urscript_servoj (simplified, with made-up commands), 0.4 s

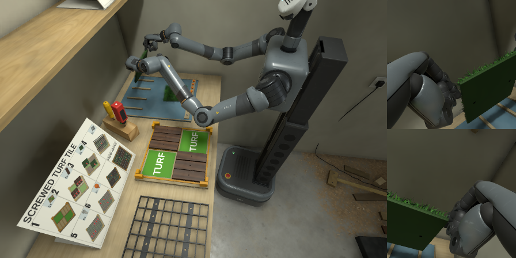R joints 54 14 -18 72 9 -56 40, 814 -96 1102, 43 22 -88, 90 -8 42, 0, tips 23 44 81, 23 47 124, 6 44 75, -13 40 67. L joints 50 23 -21 80 31 -51 32, 789 82 1098, 36 -41 -83, -90 7 -43, 0, tips 23 -44 80, 23 -47 124, 6 -44 75, -13 -40 67. Torso joints 674. Base. Camera 182 886 1726, 20 -60 -77, -95 -32 0
right: servoj([0.9376, 0.2493, -0.3191, 1.2516, 0.1543, -0.9836, 0.6901])
right: rq_move(255)
right: set_thumb([0.023, 0.044, 0.081])
right: set_index([0.023, 0.047, 0.124])
right: set_middle([0.006, 0.044, 0.075])
right: set_ring([-0.013, 0.040, 0.067])
left: servoj([0.8664, 0.3933, -0.3624, 1.3931, 0.5415, -0.8922, 0.5608])
left: rq_move(255)
left: set_thumb([0.023, -0.044, 0.080])
left: set_index([0.023, -0.047, 0.124])
left: set_middle([0.006, -0.044, 0.075])
left: set_ring([-0.013, -0.040, 0.067])
set_torso([0.674])
set_base([0.000, 0.000, 0.0000])

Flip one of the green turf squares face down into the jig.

right: servoj([1.0128, 0.2410, -0.3113, 1.2542, 0.1717, -1.0570, 0.6912])
right: set_index([0.024, 0.045, 0.123])
left: servoj([0.9172, 0.4332, -0.3381, 1.4236, 0.5961, -0.9647, 0.5607])
left: set_thumb([0.023, -0.045, 0.080])
left: set_index([0.023, -0.049, 0.124])
